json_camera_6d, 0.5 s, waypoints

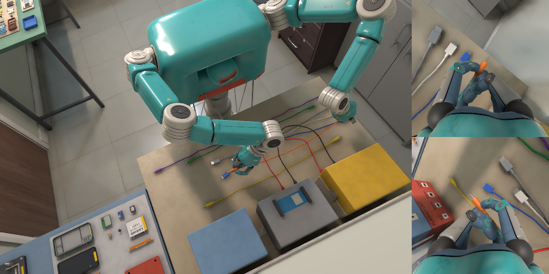R 112 116 982, -43 58 69, 83 -5 56, 0, tips 0 24 80, 10 0 121, 0 -5 97, -10 0 122. L 550 -82 1019, 65 18 74, 70 -53 -48, 0, tips 0 -24 80, 10 0 121, 0 5 97, -9 0 122. Base. Camera 1021, -13 -44 -89
{"right": {"position": [0.112, 0.116, 0.982], "rotation": [-0.357, -0.813, 0.460, 0.830, -0.051, 0.556], "gripper": 0.000, "thumb": [0.000, 0.024, 0.080], "index": [0.010, 0.000, 0.121], "middle": [0.000, -0.005, 0.097], "ring": [-0.010, 0.000, 0.122]}, "left": {"position": [0.550, -0.082, 1.019], "rotation": [-0.303, -0.829, 0.471, 0.696, -0.530, -0.484], "gripper": 0.000, "thumb": [0.000, -0.024, 0.080], "index": [0.010, 0.000, 0.121], "middle": [0.000, 0.005, 0.097], "ring": [-0.009, 0.000, 0.122]}, "base": [0.000, 0.000, 0.000]}

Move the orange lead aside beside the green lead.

{"right": {"position": [0.032, 0.058, 1.023], "rotation": [-0.355, -0.817, 0.454, 0.829, -0.051, 0.557], "gripper": 0.000, "thumb": [0.000, 0.024, 0.084], "index": [-0.005, 0.000, 0.113], "middle": [0.000, -0.012, 0.085], "ring": [0.005, 0.000, 0.113]}, "left": {"position": [0.470, -0.140, 1.060], "rotation": [-0.301, -0.830, 0.469, 0.700, -0.526, -0.482], "gripper": 0.000, "thumb": [0.000, -0.023, 0.084], "index": [-0.004, 0.000, 0.113], "middle": [0.000, 0.011, 0.086], "ring": [0.006, 0.000, 0.113]}, "base": [0.001, 0.000, 0.001]}
